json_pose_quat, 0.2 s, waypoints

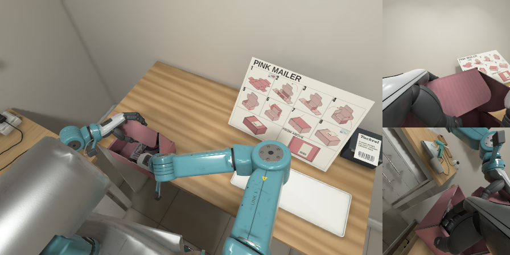R 392 57 75, 26 -7 -96, 27 96 0, 26, tips 15 26 124, 21 67 125, 4 67 125. L 484 133 157, 20 -68 -71, -83 27 -49, 49, tips 15 -12 124, 21 -77 126, 4 -75 125. Base. Camera 89 -201 873, 52 18 -83, 24 -97 -6
{"right": {"position": [0.392, 0.057, 0.075], "rotation": [0.137, 0.136, 0.981, -0.019], "gripper": 0.026, "thumb": [0.015, 0.026, 0.124], "index": [0.021, 0.067, 0.125], "middle": [0.004, 0.067, 0.125]}, "left": {"position": [0.484, 0.133, 0.157], "rotation": [0.095, 0.478, -0.791, 0.370], "gripper": 0.049, "thumb": [0.015, -0.012, 0.124], "index": [0.021, -0.077, 0.126], "middle": [0.004, -0.075, 0.125]}, "base": [0.000, 0.000, 0.000]}

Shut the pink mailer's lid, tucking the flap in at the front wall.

{"right": {"position": [0.392, 0.057, 0.074], "gripper": 0.018, "thumb": [0.015, 0.030, 0.124], "index": [0.021, 0.063, 0.125], "middle": [0.004, 0.062, 0.125]}, "left": {"position": [0.485, 0.132, 0.155], "rotation": [0.098, 0.479, -0.788, 0.374], "gripper": 0.033, "thumb": [0.017, -0.017, 0.124], "index": [0.021, -0.076, 0.126], "middle": [0.004, -0.074, 0.125]}}
